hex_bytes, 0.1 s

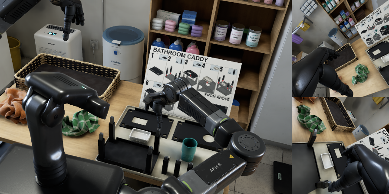R 79 817 981, -2 100 0, -46 -1 89, 64, tips 15 -8 124, 15 100 125, 7 43 74, -10 40 66, -21 40 59. L -202 472 985, 0 100 0, -23 0 -97, 96, tips 15 12 123, 21 -106 124, 4 -106 125, -13 -107 122, -28 -104 102. Base. Camera 996, 4 59 80, 100 -6 0

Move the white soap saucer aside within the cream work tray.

80683D8118067F5724558800800800800800800800800800800800800800800800800800800800800800000800800800800800800800800800800800800800800800800800800
